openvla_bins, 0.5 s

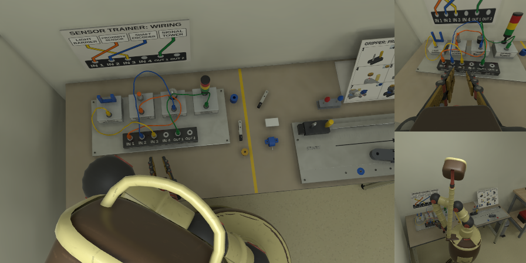R -141 115 1356, -24 -58 78, 96 -25 11, 32. Camera 1485, 0 -26 -96

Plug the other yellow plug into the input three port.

127 131 121 129 127 128 61
